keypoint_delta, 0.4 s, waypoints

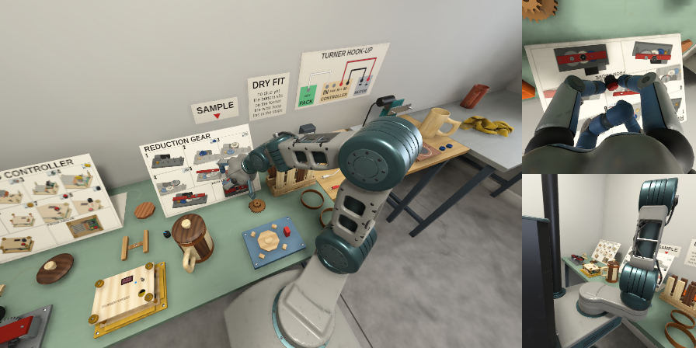R -120 546 525, -51 74 43, -75 -63 20, 33, tips 0 -20 157, 34 0 161, 0 32 158, 24 0 98. Base. Camera 698, 0 71 70, 100 0 0

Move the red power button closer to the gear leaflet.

R483520457492497497500502496t500502499i493500498m500500500r500500500 B500500500
